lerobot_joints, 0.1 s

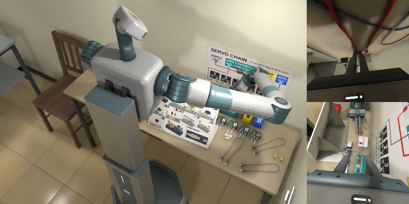R joints 55 66 -76 98 107 -58 -71, 534 -321 217, 0 57 -82, 100 0 0, 60. L joints 22 25 -60 81 86 -29 115, 522 -36 17, 23 -82 -53, 96 26 0, 11. Torso joints 926. Base. Camera -663 -660 1528, 52 40 -75, 53 -84 -8
{"right_j1.pos": 55.0, "right_j2.pos": 65.7, "right_j3.pos": -75.7, "right_j4.pos": 98.4, "right_j5.pos": 107.1, "right_j6.pos": -58.4, "right_j7.pos": -70.9, "right_grip.pos": 47, "left_j1.pos": 21.9, "left_j2.pos": 25.1, "left_j3.pos": -59.6, "left_j4.pos": 80.8, "left_j5.pos": 86.1, "left_j6.pos": -29.2, "left_j7.pos": 115.1, "left_grip.pos": 8, "t1.pos": 925.8, "forward.pos": 0.0, "left.pos": 0.0, "turn_left.pos": 0.0}

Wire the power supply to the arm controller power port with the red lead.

{"right_j1.pos": 55.0, "right_j2.pos": 65.7, "right_j3.pos": -75.7, "right_j4.pos": 98.4, "right_j5.pos": 107.1, "right_j6.pos": -58.4, "right_j7.pos": -70.8, "right_grip.pos": 47, "left_j1.pos": 22.0, "left_j2.pos": 25.2, "left_j3.pos": -59.7, "left_j4.pos": 81.1, "left_j5.pos": 85.6, "left_j6.pos": -29.1, "left_j7.pos": 115.7, "left_grip.pos": 0, "t1.pos": 925.7, "forward.pos": 0.0, "left.pos": 0.1, "turn_left.pos": 0.0}
